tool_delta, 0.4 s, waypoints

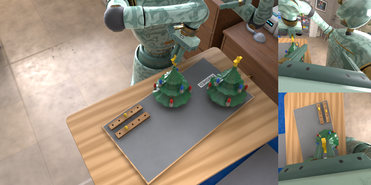R 105 837 741, -34 91 -25, -62 -1 79, 12. L 305 738 993, -99 16 -7, -8 -3 100, 110. Base. Camera 1115, -4 82 57, 100 5 0

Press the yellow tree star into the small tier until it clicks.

R494500517500500499489 L500500500 B500500500
